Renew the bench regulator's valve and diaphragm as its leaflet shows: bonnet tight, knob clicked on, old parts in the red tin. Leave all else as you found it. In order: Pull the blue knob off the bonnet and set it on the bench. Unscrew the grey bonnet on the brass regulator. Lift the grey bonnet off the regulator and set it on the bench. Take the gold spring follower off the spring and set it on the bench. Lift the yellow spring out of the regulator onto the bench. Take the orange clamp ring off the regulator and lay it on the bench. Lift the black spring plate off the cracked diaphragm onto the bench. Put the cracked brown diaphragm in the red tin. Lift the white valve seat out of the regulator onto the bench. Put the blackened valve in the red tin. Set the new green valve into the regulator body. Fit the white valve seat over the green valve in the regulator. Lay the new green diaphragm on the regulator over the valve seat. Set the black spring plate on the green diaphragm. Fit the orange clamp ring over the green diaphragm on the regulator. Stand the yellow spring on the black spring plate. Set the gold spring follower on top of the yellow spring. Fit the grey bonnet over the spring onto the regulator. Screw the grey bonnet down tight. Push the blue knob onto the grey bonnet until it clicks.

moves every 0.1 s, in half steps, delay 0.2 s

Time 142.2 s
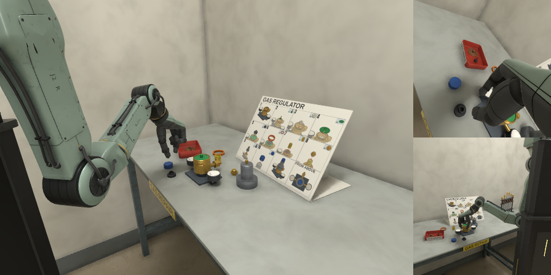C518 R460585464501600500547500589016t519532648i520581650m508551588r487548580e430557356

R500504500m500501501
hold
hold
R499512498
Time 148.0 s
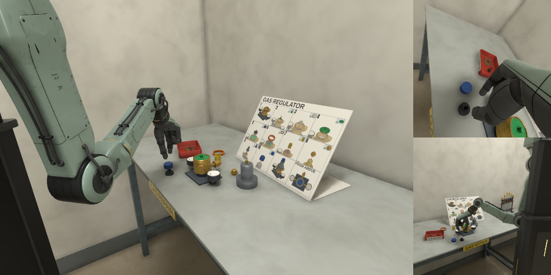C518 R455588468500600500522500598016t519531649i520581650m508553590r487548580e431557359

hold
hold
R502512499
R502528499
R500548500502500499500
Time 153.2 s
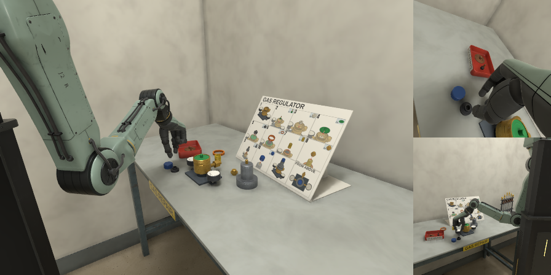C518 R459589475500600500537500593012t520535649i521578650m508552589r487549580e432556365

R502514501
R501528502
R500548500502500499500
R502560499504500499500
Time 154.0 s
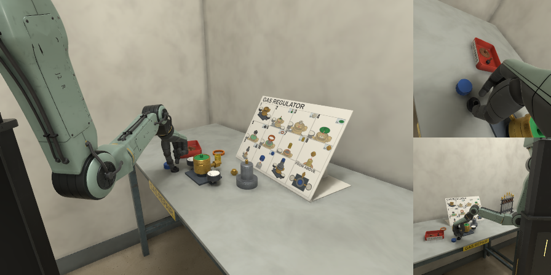C518 R459603475500600501537499593012t520535649i521578650m508552589r487549580e431556362

hold
hold
hold
Rt500505500i500497500
Rt500506500i500495500
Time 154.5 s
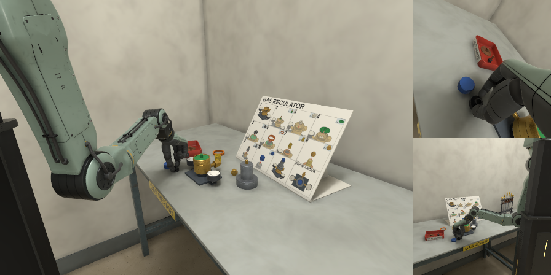C518 R459605475500600502537498593012t520535649i521578650m508552589r487549580e431556361

Rt500506500
Rt500506500i501495500
Rt500502499i500498499
Rt500505498i501495498m500500499r500500499
R500502500t500507497i501493497m500500496r500500496
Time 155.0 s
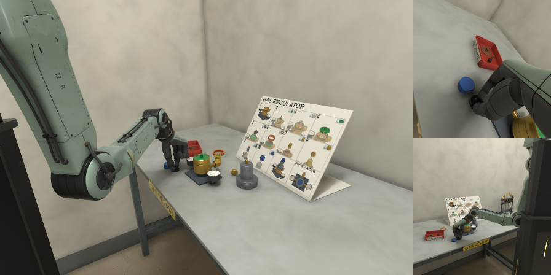C518 R459605475500600502537498593004t520540649i521574650m508552589r487549580e431556361

Ri501493498
Rm500500496r500500496
Rm500500496r500500497
Rm500500496r500500497
Rm500500496r500501497
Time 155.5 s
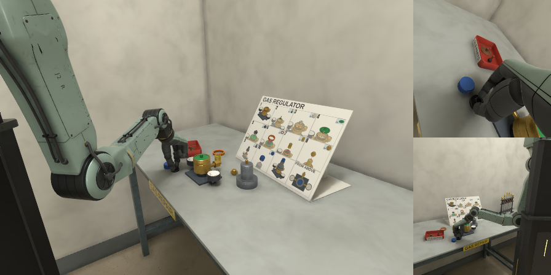C518 R459605475500600502537498593004t520540648i521574650m508553585r487549575e431556361

hold
R500498500m500500496r500501497
R500496500
R500492500m500501497r500501497
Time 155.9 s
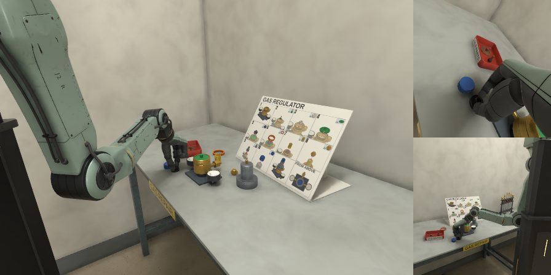C518 R459605475500600502537498593004t520540648i521574650m508553580r487550571e431556361

R500486500
R500480500
R500476500
R500478500
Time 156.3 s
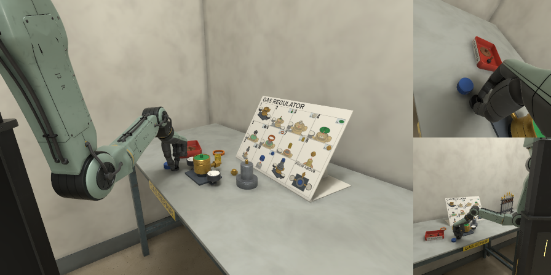C518 R459603475500600502537498593004t520540648i521574650m508554577r487551568e431556361

hold
hold
hold
R502478499
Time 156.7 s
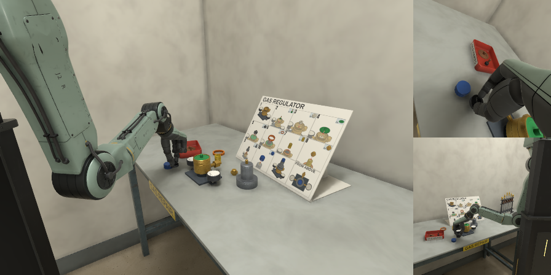C518 R459599475500600502537498593004t519540648i521574650m508554576r487551568e431556362

R505454496
R520430490
R536416481500504500500
R558420470500506500500
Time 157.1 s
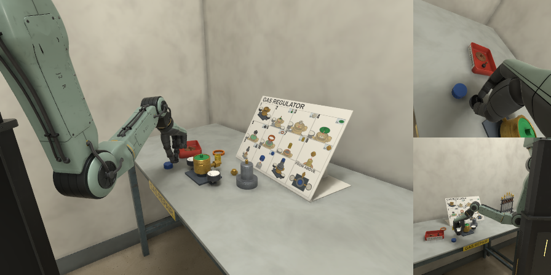C518 R460593474500600502537498593004t520540648i521574650m508554576r487551568e432556362

R577440459498508501500
R590462453498510501500
R590480453500510500500
R572504462499508498500
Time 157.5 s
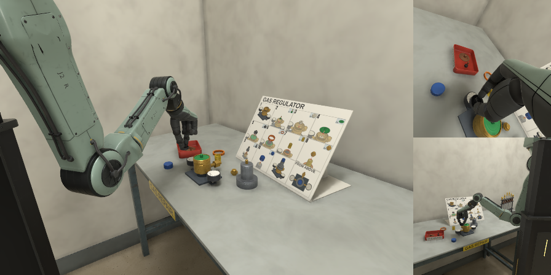C518 R474578467500600502542498591004t519540648i521574650m508554576r487551568e435556364

R550520473498506499500
R525520486t501506499r500501500
R507514496
hold
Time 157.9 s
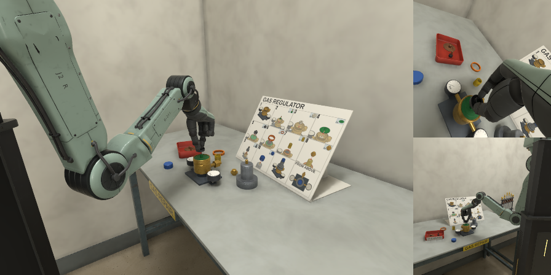C518 R488579460500600502547498588004t519540648i521574650m508554576r487551568e437556362

hold
hold
R498502499
R498504499
R500510500
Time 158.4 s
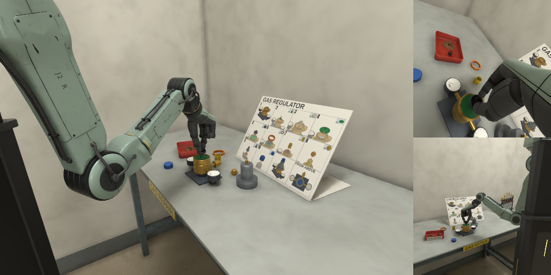C518 R489580460501600501547499588004t520540649i521574650m508554576r487552568e437556362

R500516500
R499520498
R499520498
R500512500502500499500
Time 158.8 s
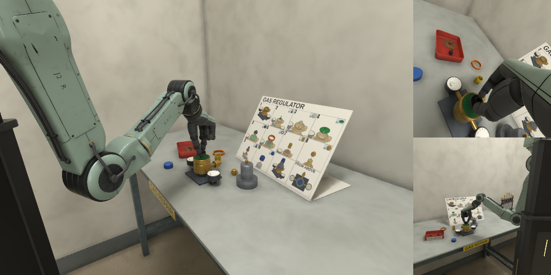C518 R488582460501600501547499588004t520540649i521574650m508554576r487552568e437556361

hold
hold
Rt501505499i501494499
Rt500502500i500498500
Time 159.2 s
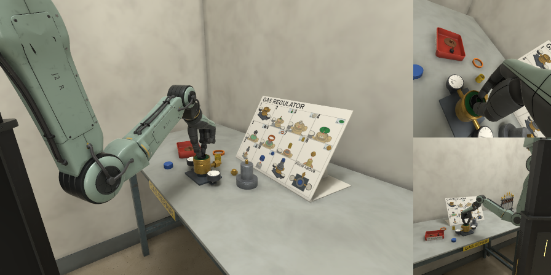C518 R488585460501600502547498588004t520540649i521574650m508554576r487552568e436556360

Rt500499500i500501500
hold
Rt500499500i500501500
R500496500t500499500i500501500
R500482500t500496500i499503500
R501468504t500492500i499507500m500500502r500499503
R510464528t500489500i499510500m500497505r500498507
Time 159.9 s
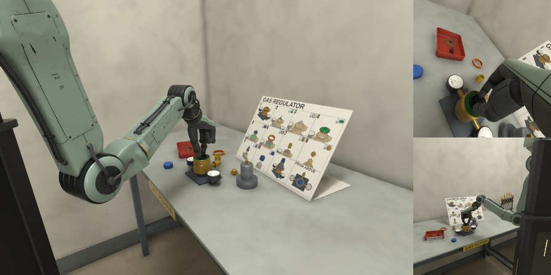C518 R488585460501600502547498588007t520539649i521576650m508554576r487552568e436556360

R519468557498500501500t500488500i499511500m500499508r500497508
R527482579t500488500i500511500m499500507r500499506
R531494591t500489500i500511500m499501507r500499505
R532498595500500500500t500489500i500511500m500500505
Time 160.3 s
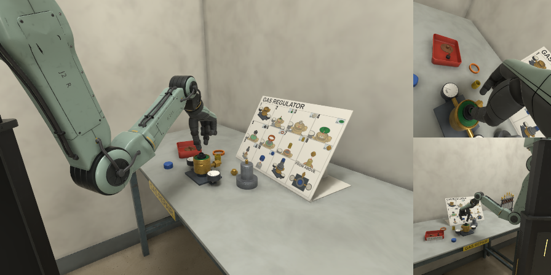C518 R490578466501600502547498588022t520528649i520586650m508551582r487549574e440554367

R532498595t500490500i500509500
R532502595t500494500i500505500
R532508595500500500500i500501500m500500501
R530516589
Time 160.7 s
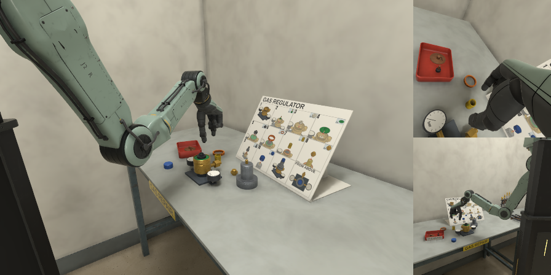C518 R497577486500600500547500588043t519514649i520600650m508552589r487548579e449547385

R529522583
R524536568
R518548553
R513548536
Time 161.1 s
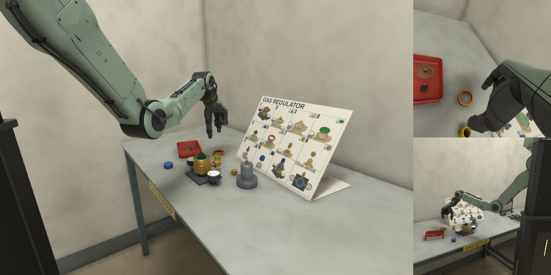C518 R504580506499600499547501588046t520511649i520601650m508552590r487548579e456536402

R507538517
R501526504
hold
hold
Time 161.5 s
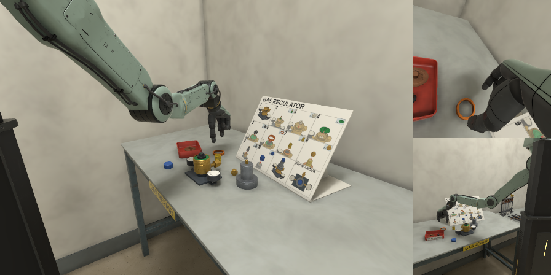C518 R507590514500600499547501588046t520511649i520601650m508552590r487548579e459529409

hold
hold
R502514499
R502530499
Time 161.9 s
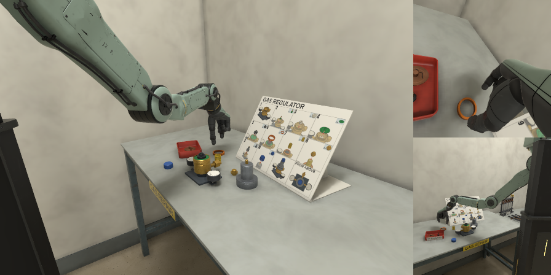C518 R507591514500600500547500588046t520511649i520601650m508552590r487548579e459529408

R501550502502500499500
R501560502504500499500
R500552500
R502536499
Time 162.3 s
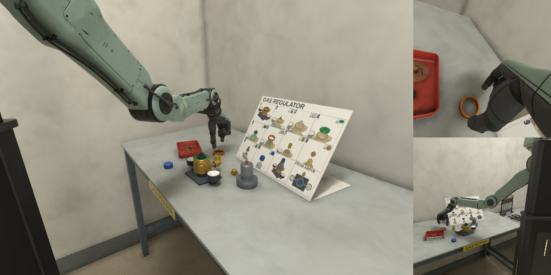C518 R507597515500600500547500588046t520511649i520601650m508552590r487548579e459528409

R500522500
R499512498
hold
hold
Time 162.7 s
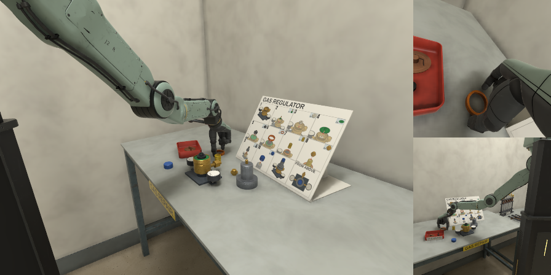C518 R507606515500600501547499588046t520511649i520601650m508552590r487548579e460526411

R500502500t500503500i500498500
Rt500507500i500494500
Rt500510500i500491500
Rt500512500i500490500
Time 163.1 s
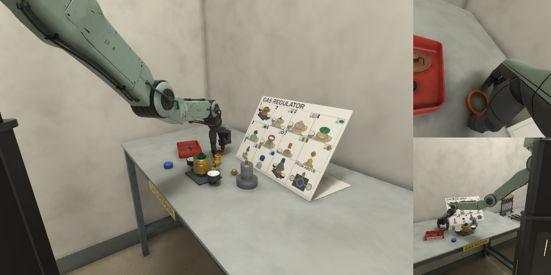C518 R507607515500600501547499588045t520512649i520600650m508552590r487548579e460526411

Rt500501500i500498500
Rt500504499i500496499m500500498r500500499
Rt500506499i500494499m500499496r500500496
Rt500508499i500493499
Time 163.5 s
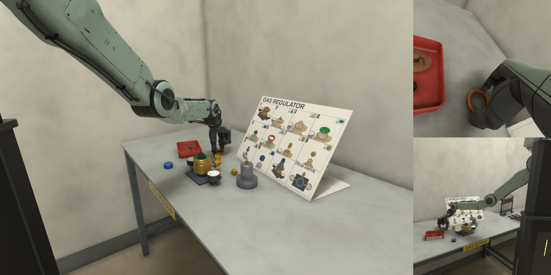C518 R507607515500600501547499588035t520518649i520593650m508552590r487548579e460526411

Ri501494499m500500496r500500496
Rm500500496r500500497
Rm500500496r500500497
Rm500500496r500501497
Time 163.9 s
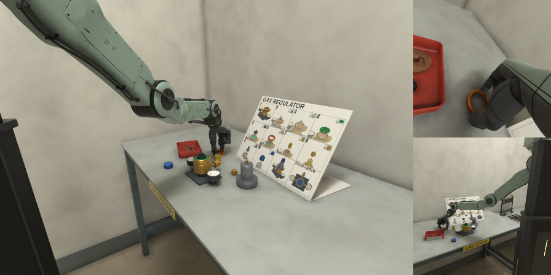C518 R507607515500600501547499588034t519519649i519591650m508552585r487548575e460526411

hold
R500496500m500501497r500501497
R500484500
R499464498
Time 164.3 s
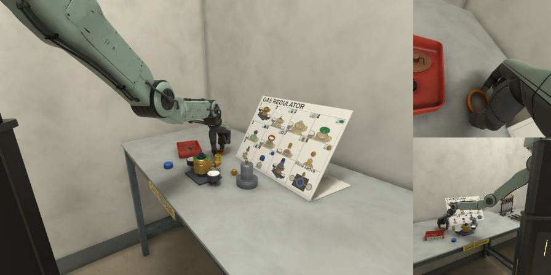C518 R507607515500600501547499588034t519519649i520591650m508552580r487549571e460526411

R497444490m500501498r500502499
R495434483
R489434470
R486442458500500500500
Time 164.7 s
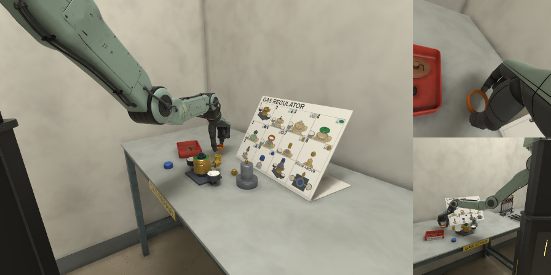C518 R507597514501600502547498588034t519519649i520591650m508553577r487551569e459530408

R482448447
R479454435
R476462424
R470470413
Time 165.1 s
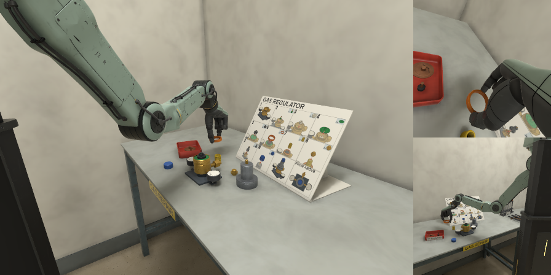C518 R503585504501600503547497588034t519519649i520591650m508553577r487551569e454538399

R469478407
R468486405
R467490403
R467496403
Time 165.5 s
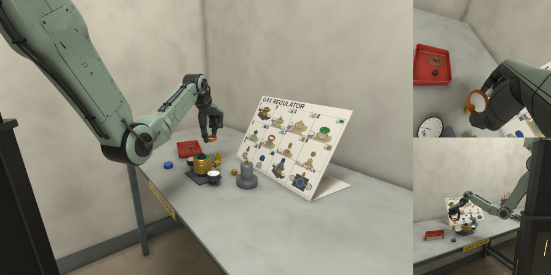C518 R497578485501600503547497588034t519519649i520591650m508553577r487551569e448548384

R469502409
R475516428
R483526451
R493522475
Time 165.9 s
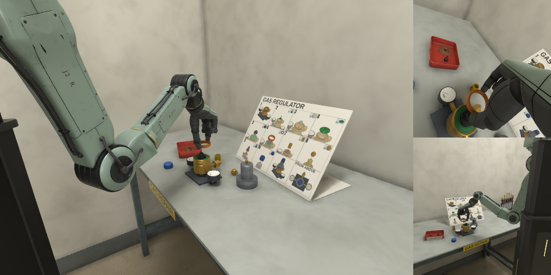C518 R490578464501600503547497588034t519519649i520591650m508553577r487551569e440554367

R498514494
hold
Rt501508500
hold
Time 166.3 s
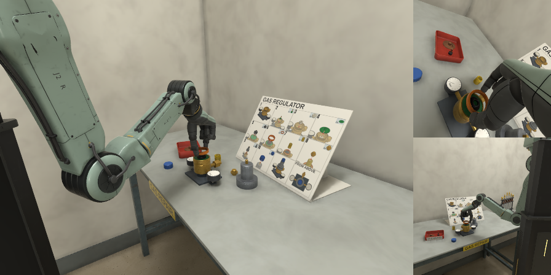C518 R489582460501600502547498588034t519519649i520591650m508553577r487551569e437556361

hold
R500502500
R499506498
R499510498
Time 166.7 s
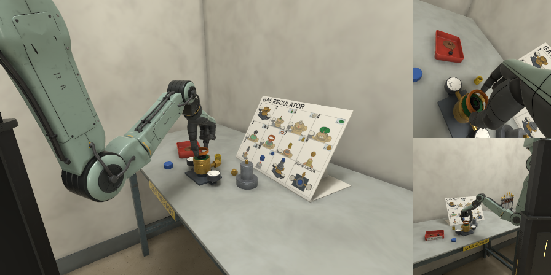C518 R489582460501600502547498588034t520519649i520592650m508553577r487551569e437556361

R500514500
R500518500
R500520500
R500514500
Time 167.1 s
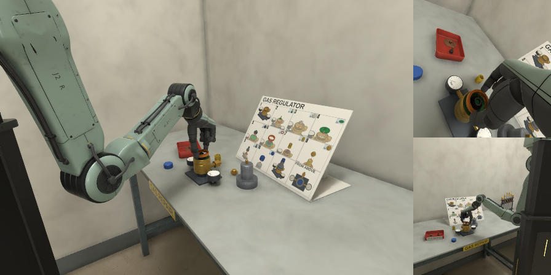C518 R489585460501600502547498588034t520519649i520592650m508553577r487551569e436556360

hold
hold
Rt501505499i500495500
Rt500502500i500498500
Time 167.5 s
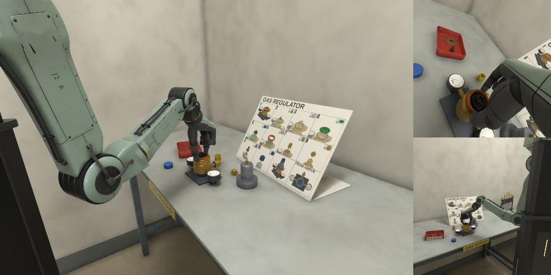C518 R489587460501600502547498588034t520519649i520592650m508553577r487551569e436556360

Rt500499500i501500500
Ri501500500
Rt500499500i500501500
R500496500t500499500
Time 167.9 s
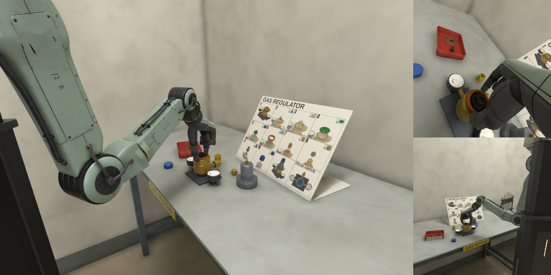C518 R489587460501600502547498588036t520518649i520593650m508553577r487551569e436556359

R500482500t500497500i499503500
R501466504t500494500i500506500m500499504r500499503
R510454520m500500507r500499506
R523452541t500497500m500499509r500499506
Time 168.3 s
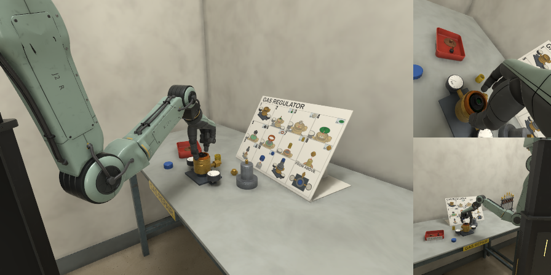C518 R489584460501600502547498588039t519516649i519595650m508553577r487551569e436556360

R536468565498500501500m500500507r500499506
R545488581m500500505r500498505
R548506586498500501500m500500503
R545518583r500499502
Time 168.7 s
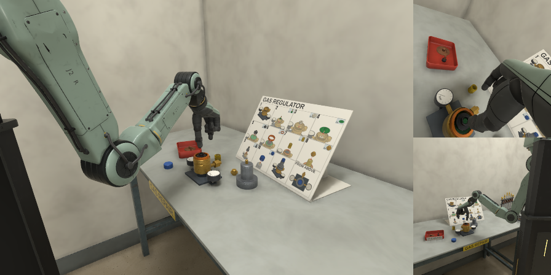C518 R494576471501600501547499588045t519512649i520599650m508552587r487550577e442553370

R537532568500500500500
R530544552m500500501
R517544528
R505532511
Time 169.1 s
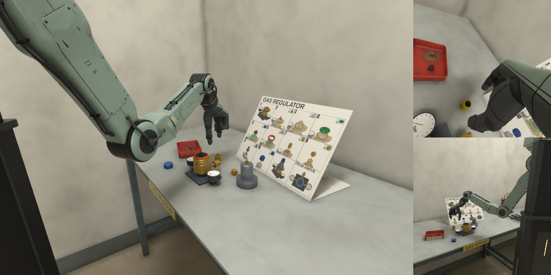C518 R503581487500600499546501589045t519512649i520599650m508552589r487548579e451546386

R500518500
R499506498
hold
hold
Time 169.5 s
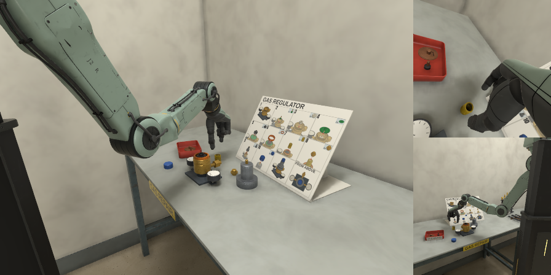C518 R505587490500600500547500589045t519512649i520599650m508552590r487548579e452545388

R499534498t500501500i500498500
R498564499t500505499i500495500
R498566499t500508500i500491500
R500550500t500510500i500490500
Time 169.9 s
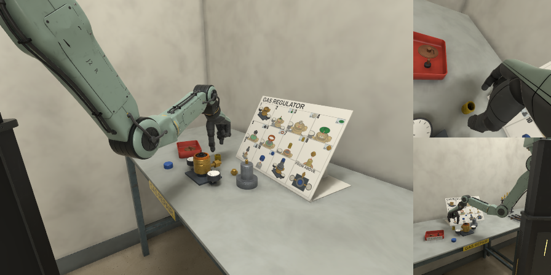C518 R505592490500600500547500588044t519512649i520598650m508552590r487548579e452545387

R500534500t500509500i500495500
R499520498t500503500i500496500
R499508498t500503500
Rt500501500i500497500m500500499
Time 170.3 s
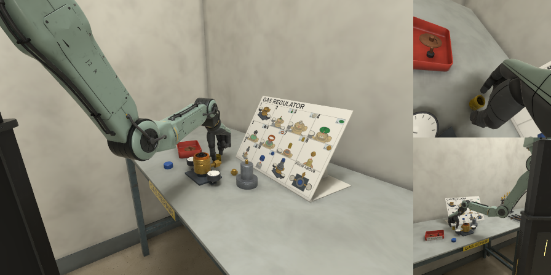C518 R505602490500600500547500589028t519523649i520589650m508552590r487548579e451546386

R500500500t500506499i500493499m500500496r500501497
Rt500500499i499500500m499500500r500500501
Rt500501500i499500500m500500502r500500501
Rt500503501i500498501
